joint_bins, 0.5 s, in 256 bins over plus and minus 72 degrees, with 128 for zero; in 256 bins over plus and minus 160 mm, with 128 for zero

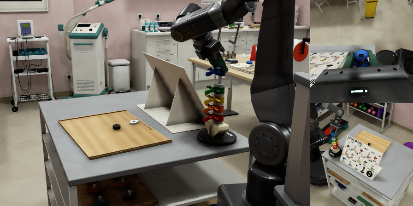R joints -34 14 95 -35 82 113, 459 54 278, 20 -55 -81, -94 -34 0, 41. Torso joints 460. Base. Camera -787 415 528, 95 -9 -29, -10 -100 0

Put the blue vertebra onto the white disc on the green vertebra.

128 129 130 128 126 130 73 128 128 128 128
